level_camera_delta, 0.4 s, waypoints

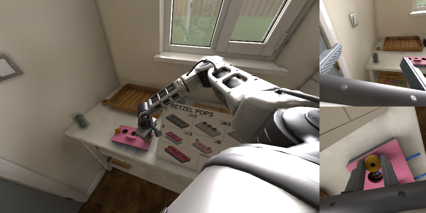R -65 527 323, 0 100 0, -53 0 -85, 28. L -518 155 -91, 6 7 100, 93 35 -8, 110. Base. Head -36 42. Camera 579, 0 67 74, 100 0 0

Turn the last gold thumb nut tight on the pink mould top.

R500500501500595500491 L500500500 B500500500
